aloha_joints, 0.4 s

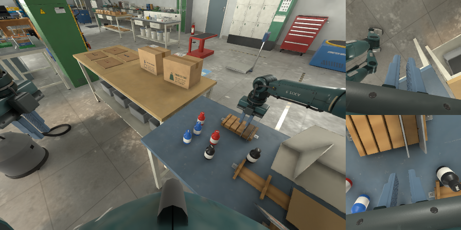R joints 87 47 -103 69 -87 76 -114, 553 -353 132, 0 0 -100, -69 -72 0, 20. L joints 132 82 -113 124 -75 102 -47, 330 349 326, 0 0 -100, 100 0 0, 13. Torso joints 453. Base. Head 0 43. Camera 112 0 587, 73 0 -68, 0 -100 0
[2.305, 1.426, -1.971, 2.165, -1.306, 1.785, -0.829, 0.11, 1.526, 0.818, -1.796, 1.204, -1.510, 1.323, -1.991, 0.18, 0.453, 0.000, 0.000, 0.000, -0.001, 0.749]

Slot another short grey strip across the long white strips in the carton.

[2.305, 1.425, -1.971, 2.165, -1.306, 1.784, -0.828, 0.11, 1.499, 0.806, -1.792, 1.133, -1.504, 1.304, -2.047, 0.18, 0.453, 0.000, 0.000, 0.000, 0.001, 0.749]
